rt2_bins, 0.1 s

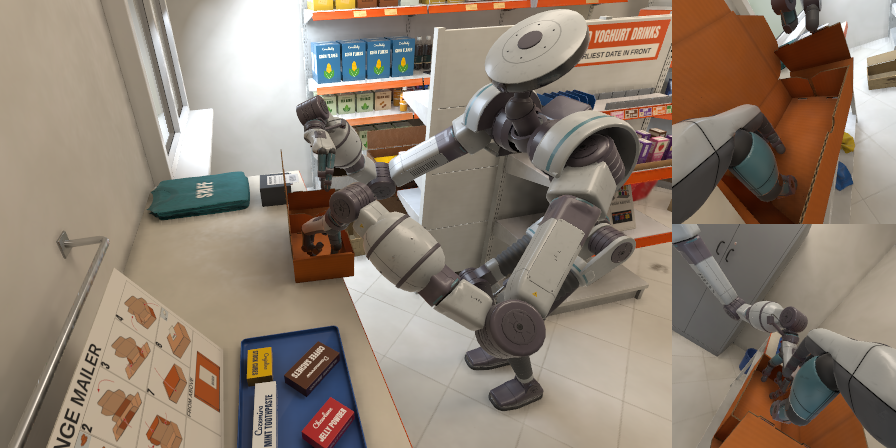R 712 -99 975, 11 36 -93, 4 93 37, 29, tips 21 23 154, 22 91 155, 9 54 93. L 762 59 823, 0 -1 -100, -68 73 -1, 26, tips 21 -26 153, 22 -90 155, 9 -54 93. Base. Camera 916 999 1509, -18 -84 -52, -97 23 -3

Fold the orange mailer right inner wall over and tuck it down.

0 130 109 128 140 123 130 195 128 128 128 128 128 128 128 128 128 128 128 128 128 128 128 191 128 128 128 128 128 128 128 128 128 128 128 128
